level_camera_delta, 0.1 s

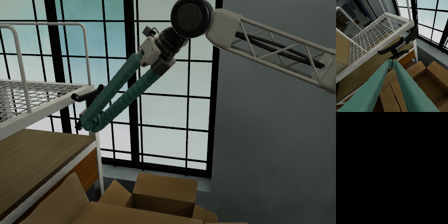R -220 286 729, -68 71 20, 66 47 59, 0. Camera 1688, 0 33 94, 100 0 0

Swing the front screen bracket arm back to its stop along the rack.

R469501500500499502500
